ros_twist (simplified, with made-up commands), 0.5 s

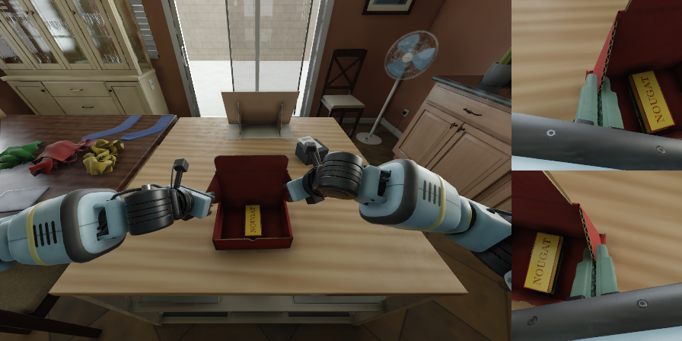R 547 -112 173, 56 21 -80, 40 -91 5, 2. L 533 139 164, 72 -25 -65, -36 -93 -5, 2. Base. Head 0 42. Camera 204 0 558, 74 0 -67, 0 -100 0

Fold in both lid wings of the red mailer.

right_twist: {linear: {x: -0.027, y: 0.027, z: -0.013}, angular: {x: 0.11, y: -0.22, z: -0.65}}
right_gripper: {position: 0.000}
left_twist: {linear: {x: -0.024, y: -0.032, z: -0.015}, angular: {x: -0.11, y: -0.21, z: 0.65}}
left_gripper: {position: 0.000}
cmd_vel: {linear: {x: 0.000, y: 0.000}, angular: {z: 0.000}}
head: {pan: 0.00, tilt: 0.00}
